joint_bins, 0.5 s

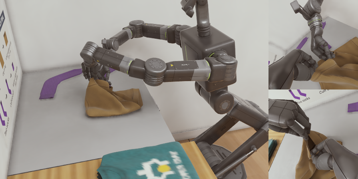R joints 93 57 -84 105 100 -43 76, 532 -105 925, -20 85 -49, 91 -3 -41, 0, tips 15 59 116, 22 59 126, 3 47 122, -13 49 122, -27 51 109. L joints 103 -2 -72 37 108 -82 -53, 603 -81 967, 0 -1 -100, 6 100 -1, 0, tips 16 -55 119, 24 -59 126, 4 -53 124, -13 -51 122, -27 -52 109. Torso joints 190. Base. Camera 799 1396 1746, -22 -84 -50, -96 29 -5

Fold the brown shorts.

131 142 118 155 74 141 179 0 128 128 128 128 128 128 128 128 128 128 128 128 128 127 128 131 122 103 131 141 140 132 0 128 128 128 128 128 128 128 128 128 128 128 128 128 128 128 128 128 128 128
